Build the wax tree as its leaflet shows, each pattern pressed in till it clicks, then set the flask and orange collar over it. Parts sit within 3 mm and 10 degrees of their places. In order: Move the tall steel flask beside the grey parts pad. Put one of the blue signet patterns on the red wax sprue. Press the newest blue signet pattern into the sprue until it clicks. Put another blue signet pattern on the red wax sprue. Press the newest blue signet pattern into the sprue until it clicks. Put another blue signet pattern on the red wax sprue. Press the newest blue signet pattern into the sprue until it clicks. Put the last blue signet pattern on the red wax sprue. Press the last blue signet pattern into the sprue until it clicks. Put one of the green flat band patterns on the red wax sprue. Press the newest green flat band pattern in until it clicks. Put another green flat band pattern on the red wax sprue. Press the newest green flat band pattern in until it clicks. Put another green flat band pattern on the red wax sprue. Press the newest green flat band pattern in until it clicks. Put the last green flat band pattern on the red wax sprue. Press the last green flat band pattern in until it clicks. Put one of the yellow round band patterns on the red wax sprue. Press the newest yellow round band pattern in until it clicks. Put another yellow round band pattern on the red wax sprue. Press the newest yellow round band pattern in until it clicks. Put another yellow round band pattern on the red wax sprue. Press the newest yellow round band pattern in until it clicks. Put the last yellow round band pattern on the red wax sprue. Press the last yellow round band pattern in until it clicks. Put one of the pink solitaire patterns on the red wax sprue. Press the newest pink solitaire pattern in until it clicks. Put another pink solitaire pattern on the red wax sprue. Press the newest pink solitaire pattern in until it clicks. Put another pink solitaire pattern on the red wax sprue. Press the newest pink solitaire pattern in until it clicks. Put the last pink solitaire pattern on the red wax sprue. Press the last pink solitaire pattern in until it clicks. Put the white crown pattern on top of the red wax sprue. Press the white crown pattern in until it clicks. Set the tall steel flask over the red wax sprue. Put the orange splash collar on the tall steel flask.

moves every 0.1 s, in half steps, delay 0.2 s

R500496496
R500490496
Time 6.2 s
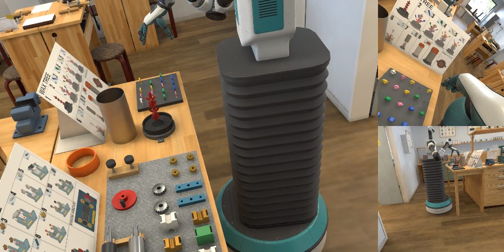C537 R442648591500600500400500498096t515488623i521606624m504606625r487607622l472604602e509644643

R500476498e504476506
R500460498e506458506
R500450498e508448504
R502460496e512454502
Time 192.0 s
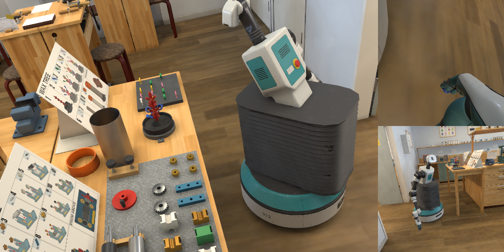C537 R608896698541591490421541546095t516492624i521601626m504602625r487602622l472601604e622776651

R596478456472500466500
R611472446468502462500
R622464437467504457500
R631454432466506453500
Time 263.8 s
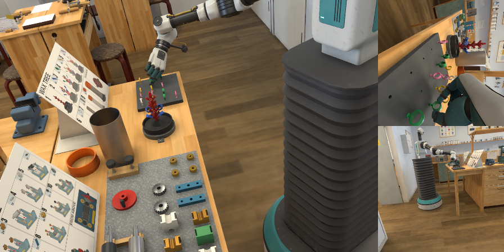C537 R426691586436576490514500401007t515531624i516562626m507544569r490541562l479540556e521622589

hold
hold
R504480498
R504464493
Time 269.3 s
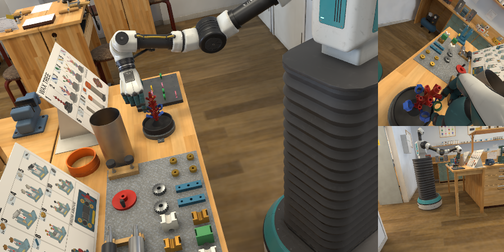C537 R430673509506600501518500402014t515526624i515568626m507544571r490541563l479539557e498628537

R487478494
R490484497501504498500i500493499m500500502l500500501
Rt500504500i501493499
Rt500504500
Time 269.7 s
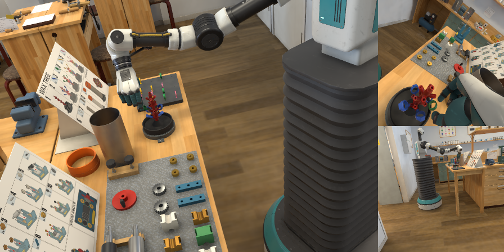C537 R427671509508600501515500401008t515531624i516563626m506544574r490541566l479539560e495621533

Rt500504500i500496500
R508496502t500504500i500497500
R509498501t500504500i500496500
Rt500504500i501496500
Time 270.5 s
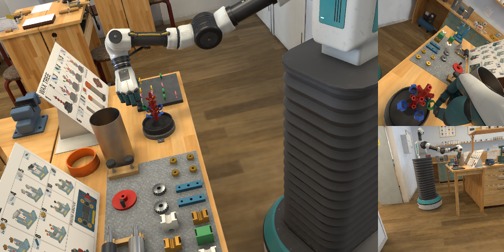C537 R427671509508600501515500401000t515539624i517553625m506544574r490541566l478539560e496622533

R520512502t502510496i502489496m500500497r500500497l501500497
R520514502t502512496i502487495
R519514504m500500497r500500497l501500497
Rm500500497r500500497l501500497
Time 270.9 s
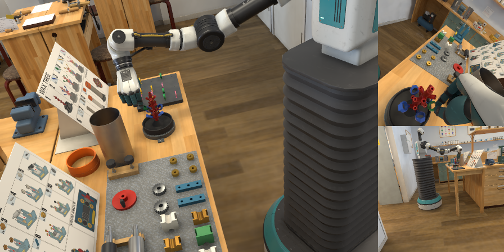C537 R428671508507600501514500401000t514541624i517551625m506544573r490541565l479539559e497626535

Rm500500497
Rm500500497r500500497l500500498
Rm500500497r500500497l500500498
R510508503t504521491i504478490m500500497l500501498
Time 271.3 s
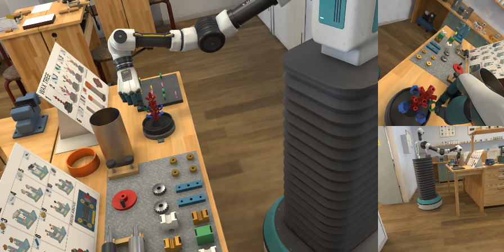C537 R429671508507600501514500401000t514541624i517551625m506544569r490540561l480539555e498627536

R499496502t506533482i507466480m500500497r499501498
R493484500t505529485i506470483m500500499r499501500l500501500
R492470502t505507496i502489494m500500503r500500503l500500503
R496462514500502500500t506482504i497518503m500500505r500499504l500499503
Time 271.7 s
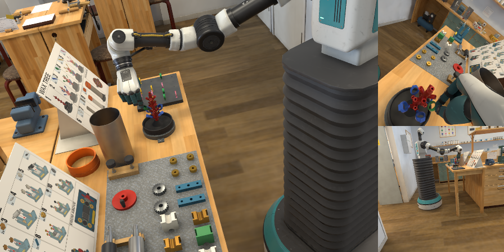C537 R428671508508600501515500401000t510549621i518548624m506544565r490541558l479540553e496623533

R501464533497504501500t505475505i496525505m500498506l500499506
R510482564496504502500i496527506m500498505r500500502
R522508595497506505500m500500502r500500502
R534528614498504508500t503493501m500500502r500500502
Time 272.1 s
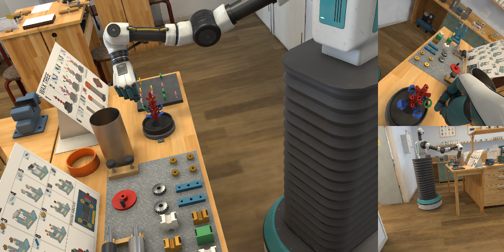C537 R426665512508600500513499401000t508546619i518544620m506544570r490540562l478539556e495620535

R543534619498504508500i500502500m500501502r500500502
R549536613499500506500r500500502
R554538605501496505500
R552542588501494505500
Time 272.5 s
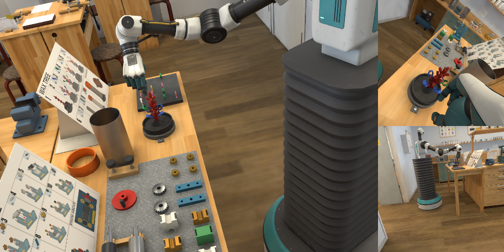C537 R431670533504600499510498401012t515527624i515566625m506543573r490540564l478539559e503629558

R543544564501494503500
R531542537502496501500
R514538515
R504524500
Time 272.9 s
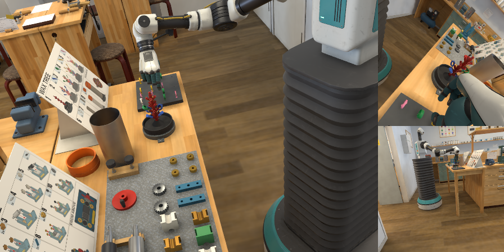C537 R441679552500600499514499401013t515527624i515567625m506543574r490540566l478539560e514629577

R502510497
hold
hold
hold
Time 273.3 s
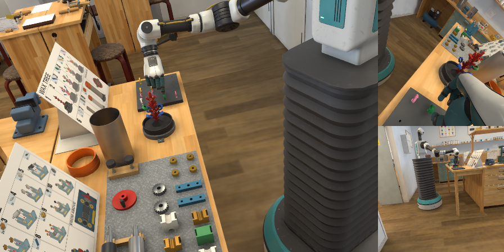C537 R442685554500600500514500401013t515527624i515567625m506543574r490540566l478539560e515630577

hold
hold
R502496497
hold
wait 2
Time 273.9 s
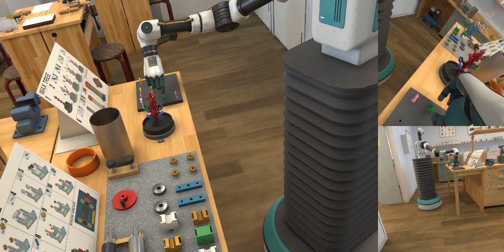C537 R442685554500600500514500401013t515527624i515567625m506543574r490540566l478539560e515630577

R503508499
R501520498
R502524497
R502522497
R503516499500500500500t501507499i501493499m500500499r500500499l500500499
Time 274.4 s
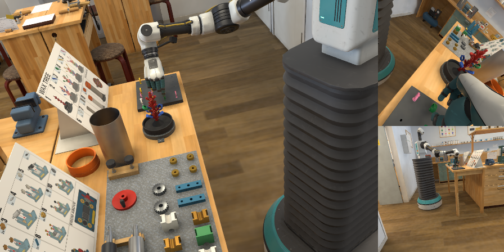C537 R442688554500600500514500401013t515527624i515567625m506543574r490540566l478539560e514631575

R503510499t500502500i500498500m500500501r500500501l501500500
Rt501510498i501490498m500500499r500500499l501500499
Rt500497501i499502501m500500501r500500501l500500501
Rt500502500i500498500m500500499r500501500l500499500
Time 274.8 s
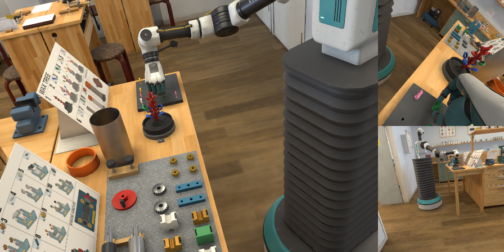C537 R442692554500600500514500401008t515530624i516563625m506543574r490540566l479539559e513633573

Rt500506498i500494498m500500497r500500498l500500498
Rt500507498i501493498r500500497
Rt500503499i500497499m500500497r500500497l501500497
R504498500t500501500i500499500m500500497r500500497l500500498
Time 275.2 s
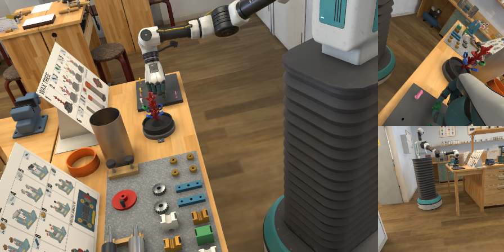C537 R442692554500600500514500401006t515532623i515561625m506543572r490540564l479539558e513633573

Rt500502500i500498500r500501498l500501498
R504498500
hold
hold
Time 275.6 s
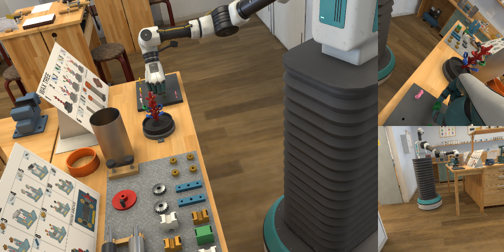C537 R442692554500600500514500401007t515531624i515562625m506544569r490541561l479540555e514633573

R503496499
R503494499
R503488499
R505478499t501503500i501496499
R504462498
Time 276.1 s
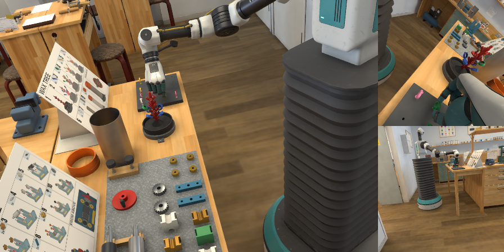C537 R442692554500600500514500401006t515531624i515562625m507544568r490541561l479540555e514632573

R504450498
R502442497506504506500t500504499i500496499
R500442488516508516500
R499450474520510529500
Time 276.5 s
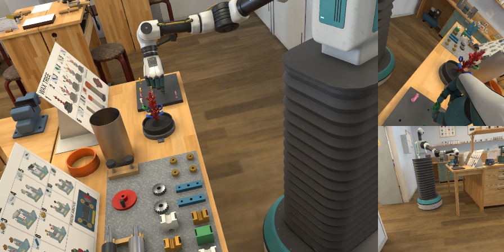C537 R442684554500600500514500401006t516531624i516561625m506544568r490541561l479540555e514630576

R501458459522510537500
R504462446520510545500
R511466427512504554500
R519468414502496555500
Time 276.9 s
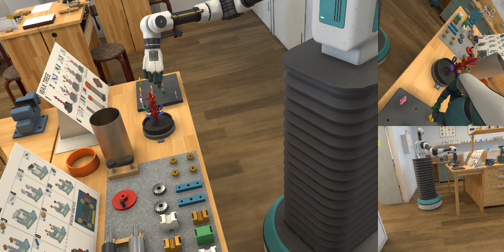C537 R441675549479596516505518402006t515532624i515561625m506544568r490541561l479540555e521624588

R532470400490488552500
R540474395479482546500
R549484396473478537500
R545494410471478529500
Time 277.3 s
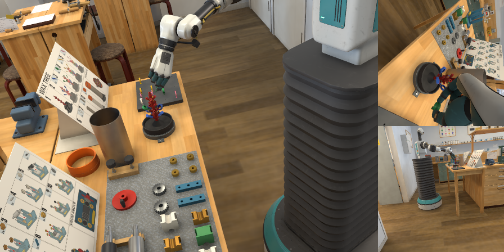C537 R444668531445582514501518402006t515532624i515561625m506544568r490541561l479540555e527612599

R529506436477482519500
R513514459484488511500
R502518478
R496514491
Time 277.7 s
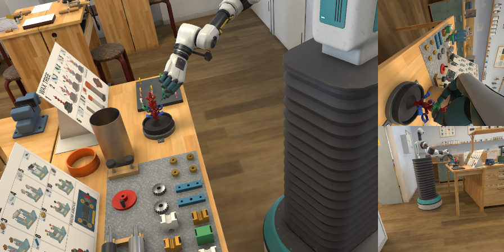C537 R451667514430571492513502401006t515532624i515561625m506544568r490541561l479540555e534621599

hold
hold
hold
hold
